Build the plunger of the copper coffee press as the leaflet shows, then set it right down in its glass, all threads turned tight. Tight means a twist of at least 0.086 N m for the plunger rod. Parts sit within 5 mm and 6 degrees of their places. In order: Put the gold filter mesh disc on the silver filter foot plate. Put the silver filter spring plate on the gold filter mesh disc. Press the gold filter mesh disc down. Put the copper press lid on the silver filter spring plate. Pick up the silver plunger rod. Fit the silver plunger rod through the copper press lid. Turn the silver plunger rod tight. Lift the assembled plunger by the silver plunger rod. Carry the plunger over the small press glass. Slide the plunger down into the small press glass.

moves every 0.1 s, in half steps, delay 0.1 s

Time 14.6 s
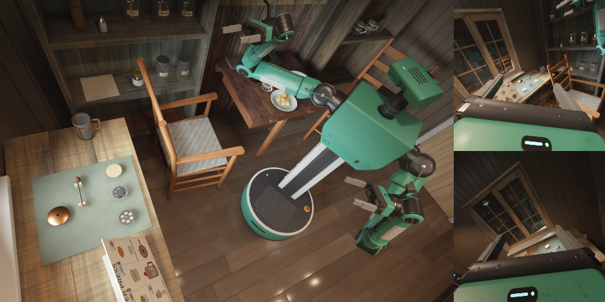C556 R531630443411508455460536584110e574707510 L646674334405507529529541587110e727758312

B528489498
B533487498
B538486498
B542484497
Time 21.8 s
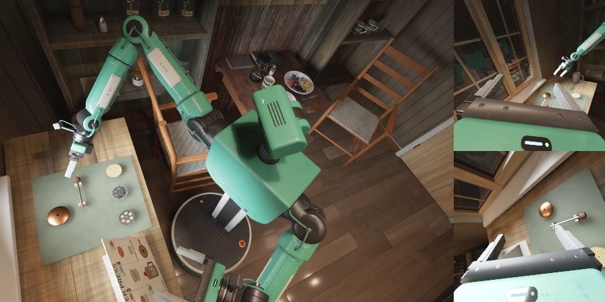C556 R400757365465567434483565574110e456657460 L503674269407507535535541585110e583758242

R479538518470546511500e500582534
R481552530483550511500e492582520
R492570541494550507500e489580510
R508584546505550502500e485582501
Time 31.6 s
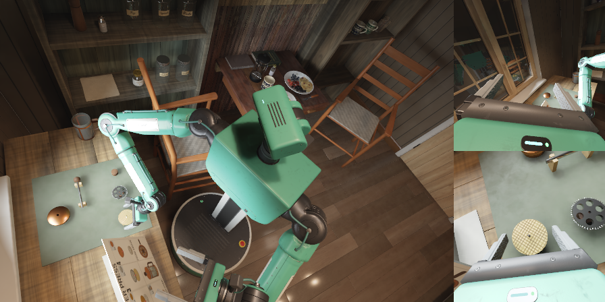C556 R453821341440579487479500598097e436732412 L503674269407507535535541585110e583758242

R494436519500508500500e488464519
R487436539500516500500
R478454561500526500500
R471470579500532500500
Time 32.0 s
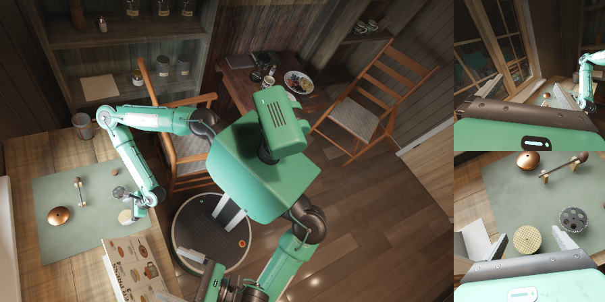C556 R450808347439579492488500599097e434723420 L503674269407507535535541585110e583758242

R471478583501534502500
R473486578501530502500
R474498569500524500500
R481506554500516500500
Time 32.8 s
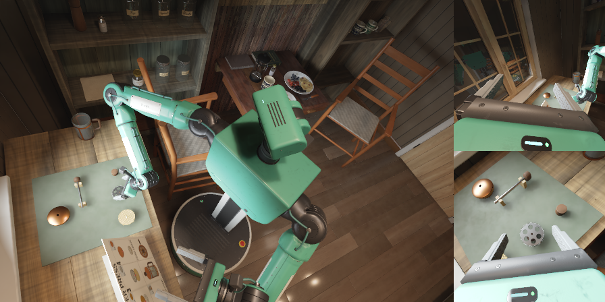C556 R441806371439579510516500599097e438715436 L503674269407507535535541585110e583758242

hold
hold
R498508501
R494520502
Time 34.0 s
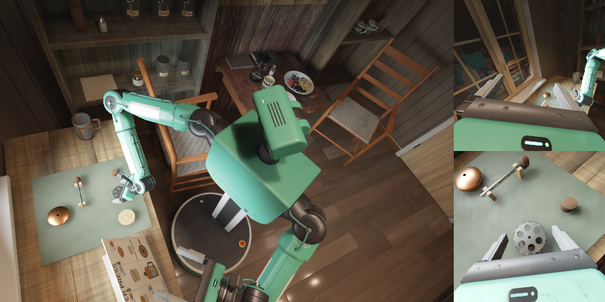C556 R438821372439579510516500599097e438721432 L503674269407507535535541585110e583758242

hold
R503498501500500500472
hold
hold
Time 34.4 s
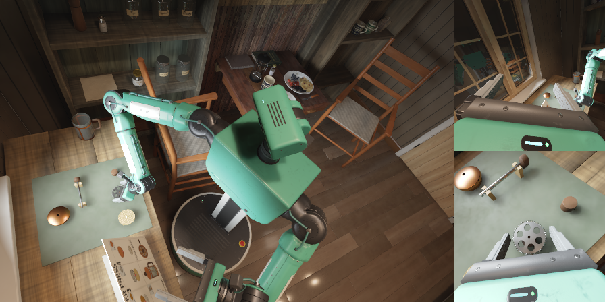C556 R438821372439579510516500599075e438721432 L503674269407507535535541585110e583758242

hold
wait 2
R502484499
R503468497
R511452483500494500500
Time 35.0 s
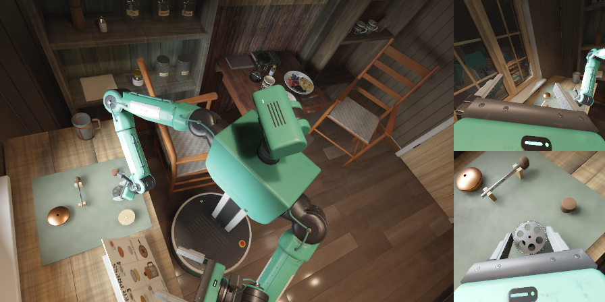C556 R438818372439579510516500599073e437720433 L503674269407507535535541585110e583758242

R519448465500486500500
R528464443501476502500
R537486427501470502500
R540496419498468501500e488524445
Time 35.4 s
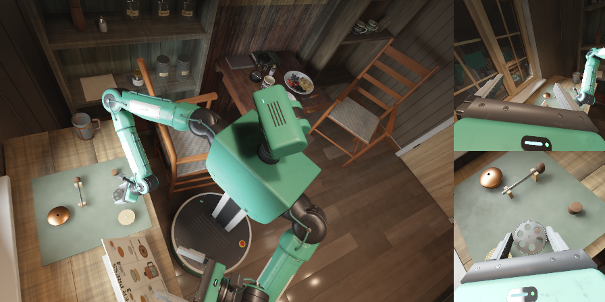C556 R443811360438579500499500600073e436721429 L503674269407507535535541585110e583758242

R539500422498468501500e489522442
R536504431500474500500
R531510444500482500500
R522512460
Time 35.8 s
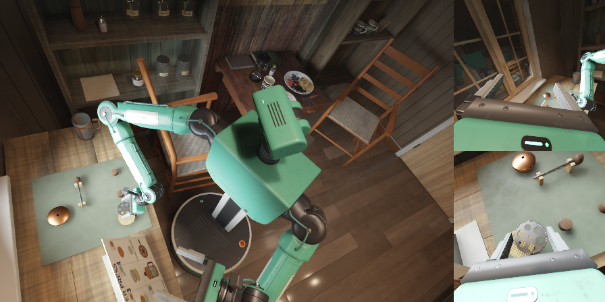C556 R451812345440579488480500598073e434726417 L503674269407507535535541585110e583758242

R515510477500496500500
R508506488
R504504494
hold
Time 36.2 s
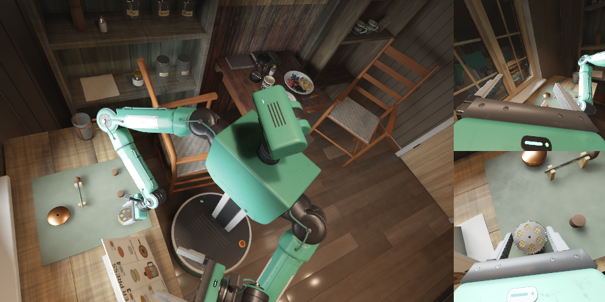C556 R452814341440579487478500598073e435728413 L503674269407507535535541585110e583758242

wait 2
R504500499
R503504497
R503506497
R502506499
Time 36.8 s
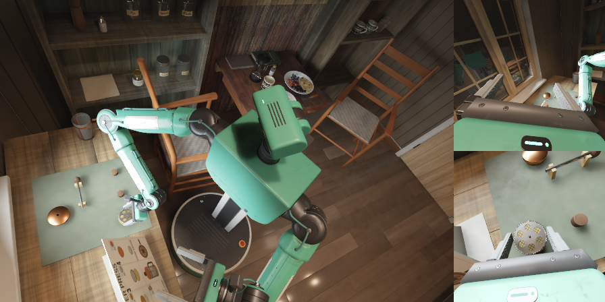C556 R453815341440579487479500598073e435729412 L503674269407507535535541585110e583758242

R502508499
R503508501
R503508501
R503498501
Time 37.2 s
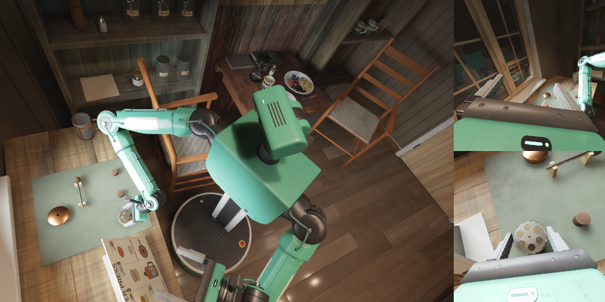C556 R453817340440578487479500598074e435730412 L503674269407507535535541585110e583758242

hold
hold
hold
hold
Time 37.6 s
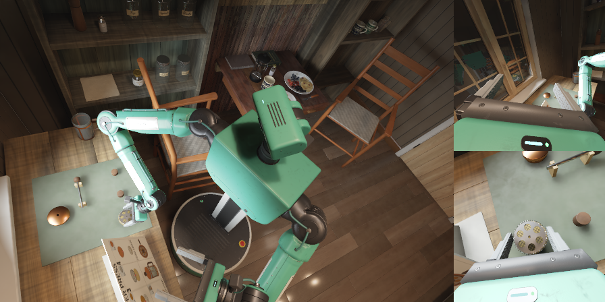C556 R453817340440579487479500598073e435730412 L503674269407507535535541585110e583758242

hold
R501496502
R500496504
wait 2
R502502499
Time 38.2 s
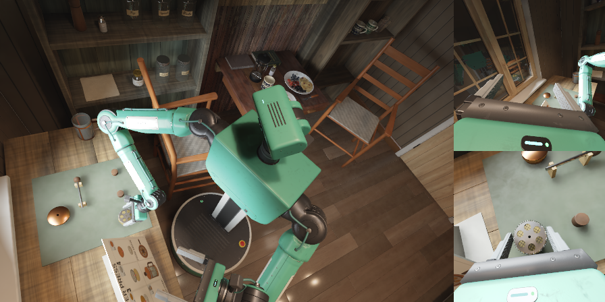C556 R452816341440579487479500598073e435729413 L503674269407507535535541585110e583758242

R502506499
R503508501
R503508501
R503506501
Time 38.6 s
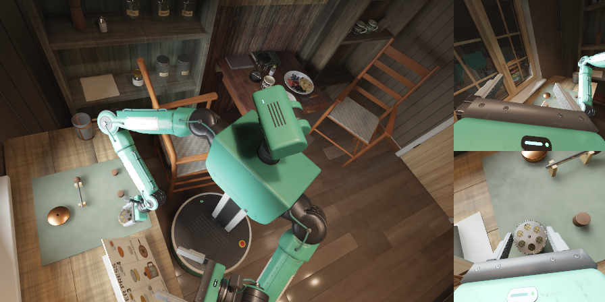C556 R452818341440579487479500598073e435730412 L503674269407507535535541585110e583758242

hold
hold
R502500499500500500523
hold
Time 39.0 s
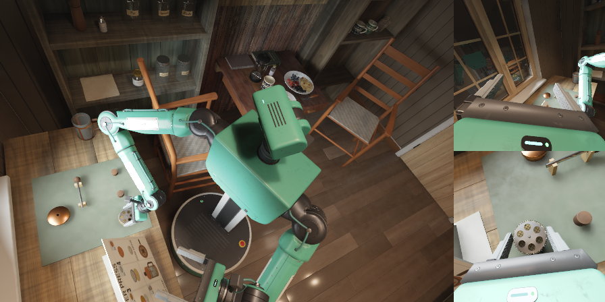C556 R452819341440579486479501598073e435731412 L503674269407507535535541585110e583758242

hold
hold
hold
R503488501
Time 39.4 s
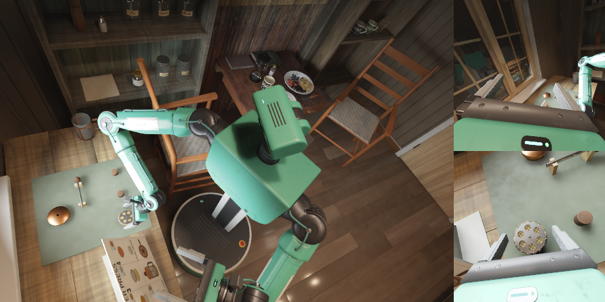C556 R452819341440579486479500598096e435731412 L503674269407507535535541585110e583758242

R501472502500500500514
R492454501500502500500
R478438499501504502500
R451446499501506502500
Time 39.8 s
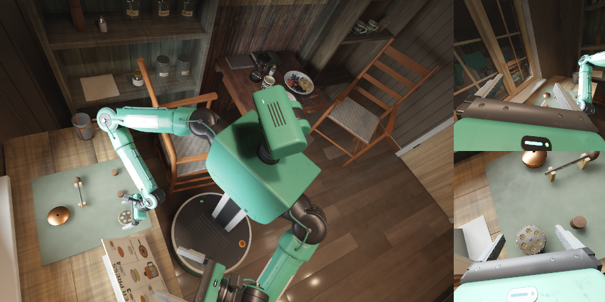C556 R451812341440579487479500598110e434728414 L503674269407507535535541585110e583758242

R420468497501510502500
R405486497501512502500
R401494496499512503500
R401496496499512503500e492474503
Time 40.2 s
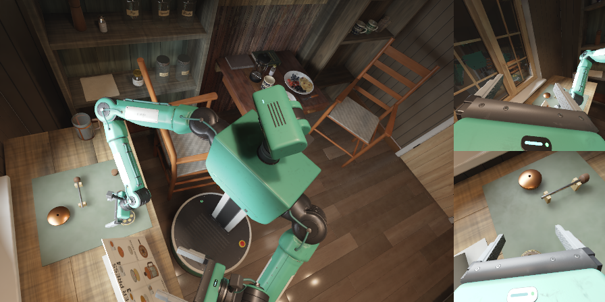C556 R430806340438578493488500599110e433719420 L503674269407507535535541585110e583758242

R403494497499512503500
R401492498499512503500
R401494498501512502500
R403496497501512502500
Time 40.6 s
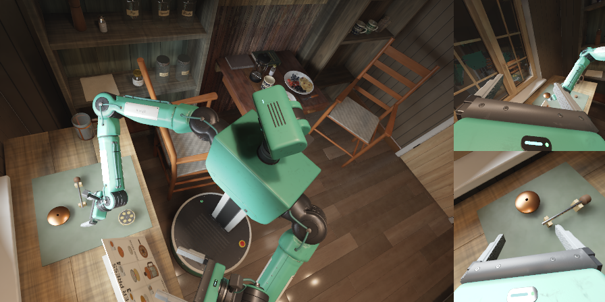C556 R407806340436577499498500600110e431715419 L503674269407507535535541585110e583758242

R404494495499512503500
R413500496499510503500
R427506497500506500500
R450510497500504500500
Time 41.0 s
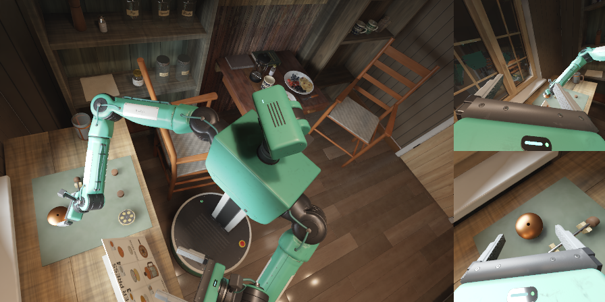C556 R388807339436577503505500600110e430715416 L503674269407507535535541585110e583758242

R471510498
R487506500
R496502501
R500500500
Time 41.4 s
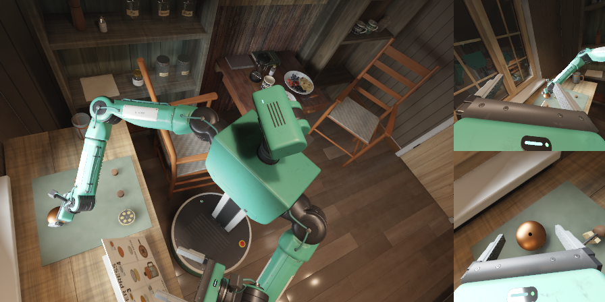C556 R383809339436577504506500600110e430716414 L503674269407507535535541585110e583758242

hold
hold
R502500499
R497508499
R493520498
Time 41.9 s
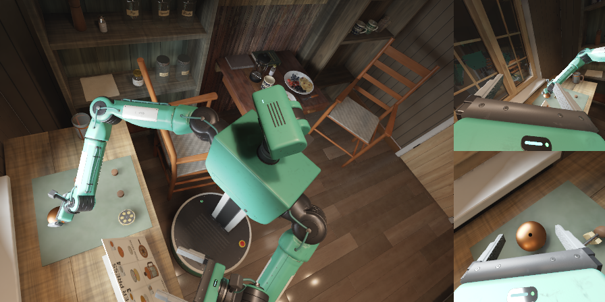C556 R383809339436577504506500600110e430717414 L503674269407507535535541585110e583758242

R489534500
R487540499
R493538498e501518474
R500536500e502516476
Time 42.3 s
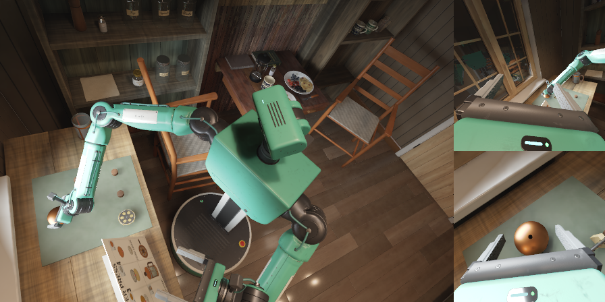C556 R380818338436577504506500600110e431721409 L503674269407507535535541585110e583758242

R500528500
R502524499
R503512501
hold
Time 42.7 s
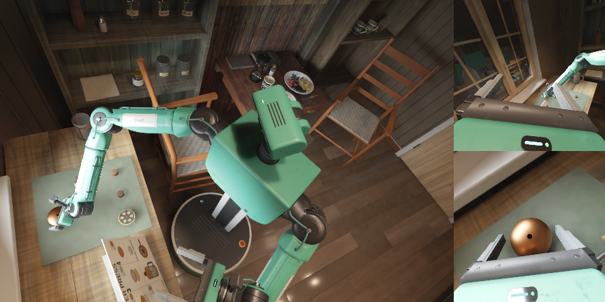C556 R379824338436577504506500600110e431723407 L503674269407507535535541585110e584758242

hold
R504496499500500500474
hold
hold
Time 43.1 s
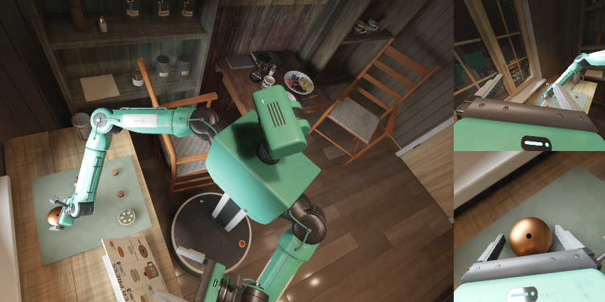C556 R380824338436577504506500600089e431723407 L503674269407507535535541585110e584758242

R503498501
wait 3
R503482501
R503464501
R503440501
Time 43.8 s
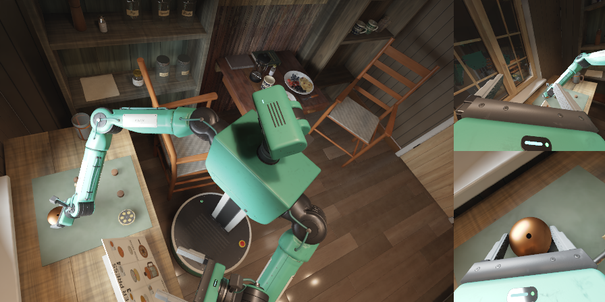C556 R380823338436577504506500600089e431723408 L503675269407507535535541585110e584758242

R511424500
R543436501500496500500
R576462504501490502500
R593482504501488502500
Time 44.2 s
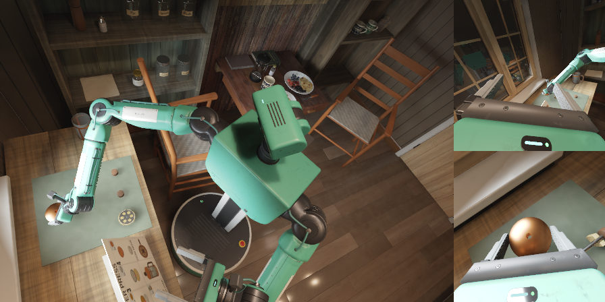C556 R386809339436577502503500600089e431716416 L503674269407507535535541585110e584758242

R599494504500490500500
R599500504500490500500e503504508
R600502506500488500500e501502504
R602500505500488500500e503510503
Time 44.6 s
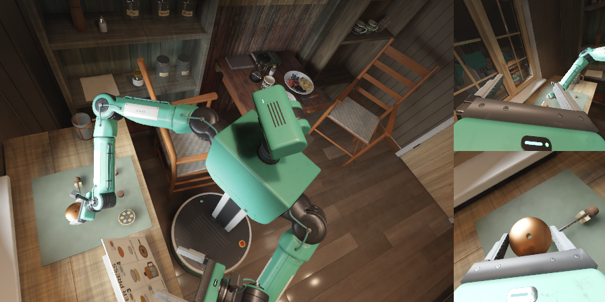C556 R404808339435576497496500600089e431716419 L503674269407507535535541585110e584758242

R602500505500490500500
R601500503500490500500
R601498503500488500500
R599500504500488500500
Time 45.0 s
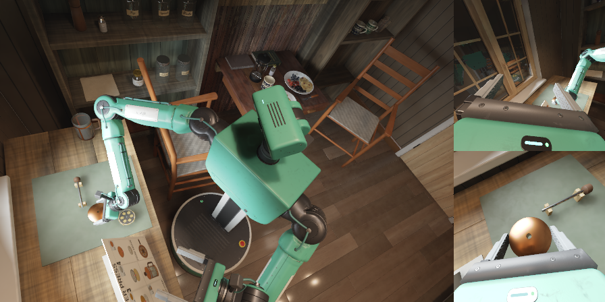C556 R429808340436576491486500599089e433720419 L503674269407507535535541585110e583758242

R595504503500490500500
R578508503500492500500
R561514503
R541516502
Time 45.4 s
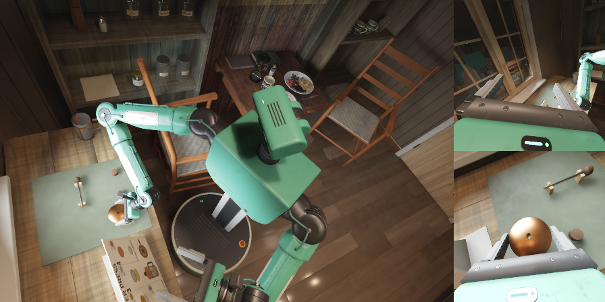C556 R448809341437576486479501598089e434727416 L503674269407507535535541585110e583758242

R524512502e501512480
R513506501
R506502500
R504500500
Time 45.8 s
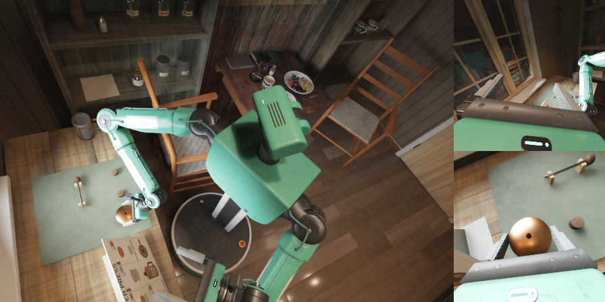C556 R452812341437576486479500598089e435729413 L503674269407507535535541585110e583758242

hold
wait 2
R502500499
R502504499
R502508499
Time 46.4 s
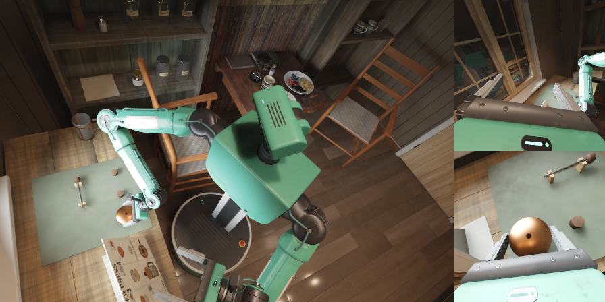C556 R452813341437576486479500598089e435729413 L503674269407507535535541585110e583758242

R502510499
R502510499
R503508501
R503506501
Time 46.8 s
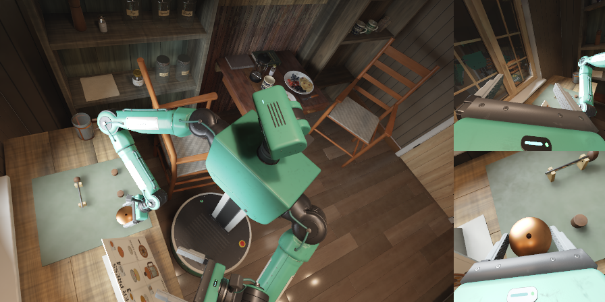C556 R452815341437576486479500598089e435731412 L503674269407507535535541585110e583758242

hold
hold
hold
R501498502500498500522
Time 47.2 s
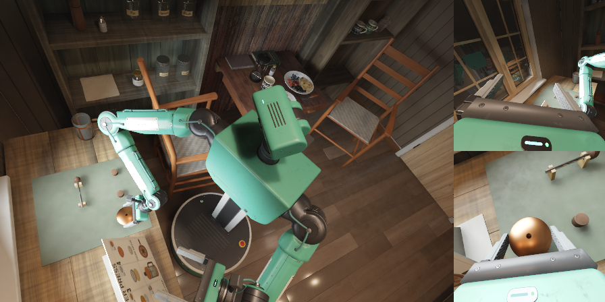C556 R452816341437576486479500598089e435731412 L503674269407507535535541585110e583758242

hold
hold
hold
R502488499
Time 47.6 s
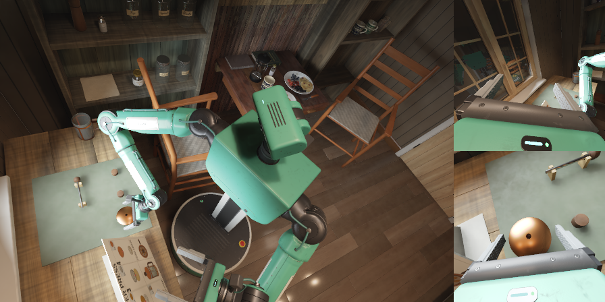C556 R452816341437577486478500598110e435730413 L503674269407507535535541585110e583758242

R502474499
R498458505499504498460
R490442512496508495460
R475448520491514488460
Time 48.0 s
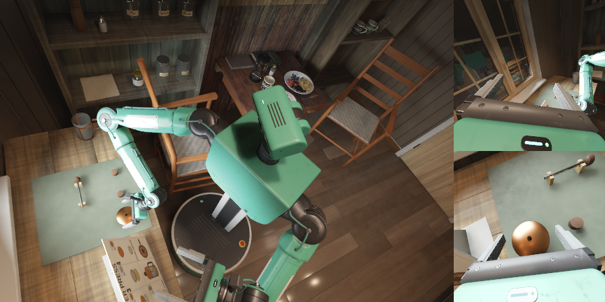C556 R451807342438578487481502598088e434726417 L503674269407507535535541585110e583758242

R464472528487520483460
R457492533486524480474
R457500533485524478500
R456500531483524478500
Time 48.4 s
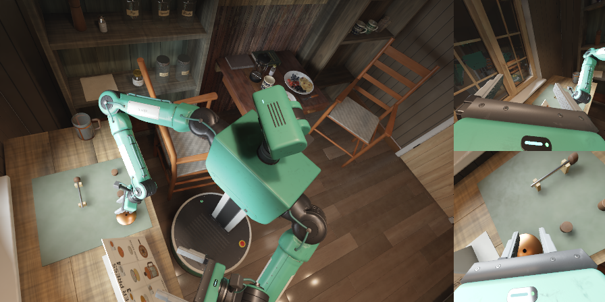C556 R443804348447584488497512599043e435719427 L503674269407507535535541585110e583758242

R457502533484524480500
R459502532486524480500
R458500530486524480500
R458500530484524480500
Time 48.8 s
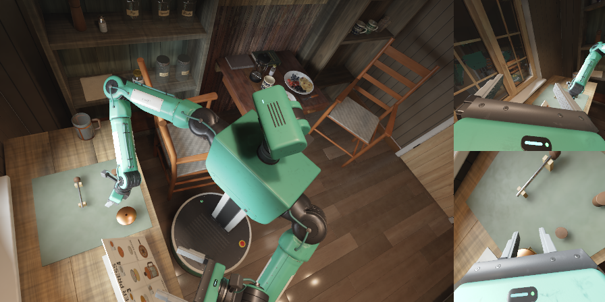C556 R432805356460591487521523595043e439709441 L503674269407507535535541585110e583758242

R456500531484524480500
R459500532485524478500
R458500530485524478500
R456500531486524480500
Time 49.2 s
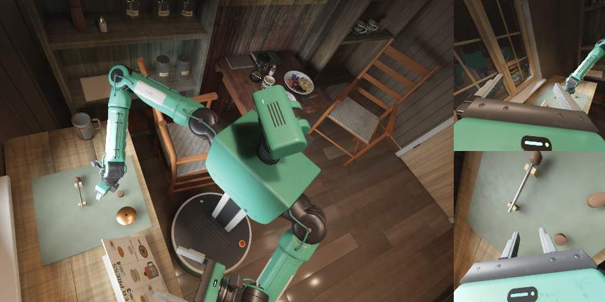C556 R422806362472594482543529586043e442702449 L503674269407507535535541585110e583758242

R458500530484524480500
R458498530484524480500
R458498530486522480500
R458498530486522480500
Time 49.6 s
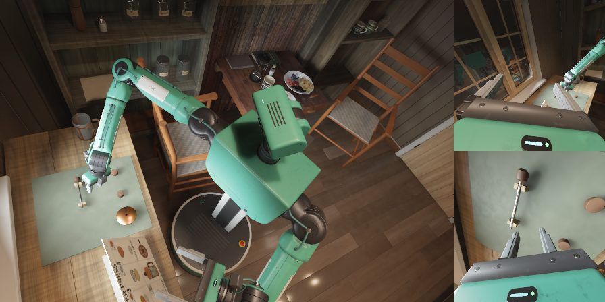C556 R412806369483595476562530573043e445699454 L503674269407507535535541585110e583758242

R458500530486524480500
R458500530486524480500
R456498531484524480500
R455498529484524480500
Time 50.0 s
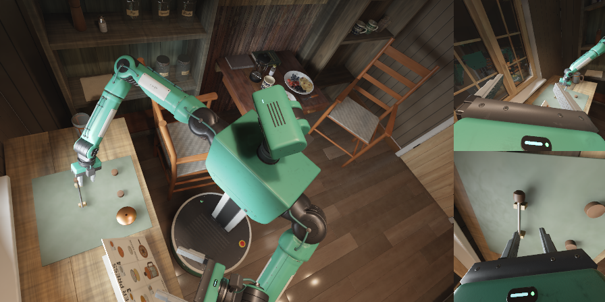C556 R403806375492595469576526559043e446697455 L503674269407507535535541585110e583758242

R454500532486526480500
R456506531487522481500
R459512528491516486500
R467512521495510493500
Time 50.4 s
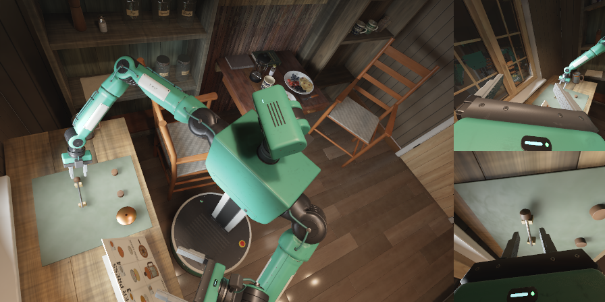C556 R391808383499591459589519541043e445699454 L503674269407507535535541585110e583758242

R483510513
R494504507499500498500e491502488
R499500503
R500498500
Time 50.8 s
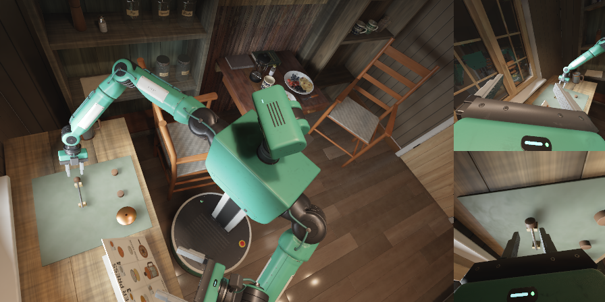C556 R388810384500591458590518539043e444700452 L503674269407507535535541585110e583758242

hold
hold
R503510497501500502497
R504522492
